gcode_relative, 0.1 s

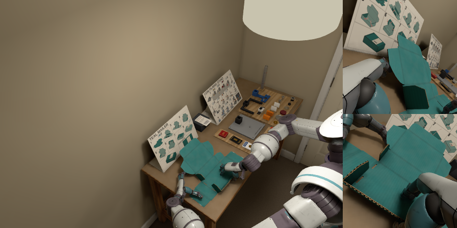R 531 82 16, -6 -1 -100, 100 5 -6, 67, tips 21 47 151, 30 130 153, 6 140 153. L 678 272 20, -31 -86 -40, -94 34 -1, 119, tips 21 44 130, 29 -160 130, 6 -160 131. Base. Camera 35 973 1493, 56 -49 -66, -71 -70 -8

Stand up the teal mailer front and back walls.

T1 G91 G1 X0.0 Y0.0 Z0.0 A0.0 B0.0 C0.0 S52.3
T2 G91 G1 X-4.7 Y-14.5 Z-0.8
